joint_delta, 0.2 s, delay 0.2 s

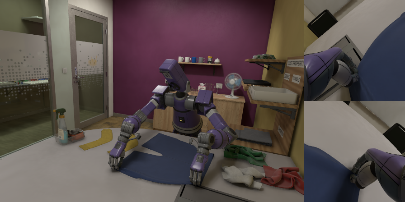R joints 103 9 -44 44 28 -65 25, 767 -118 14, 0 0 -100, 100 -2 0, 2, tips 17 43 120, 21 59 123, 4 61 124, -12 60 122. L joints 86 43 -39 84 45 -70 23, 664 288 17, 1 -1 -100, -100 2 -1, 2, tips 16 -43 120, 21 -58 123, 4 -62 123, -12 -61 122. Torso joints 270. Base. Camera 1511 460 617, -87 -45 -22, -47 88 4

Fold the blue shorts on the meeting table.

R492507500520499491506498t500505499i500494499m500496500r500496500 L494505501510500498505498t500496499i500504499m500503500r500503500 B500500500
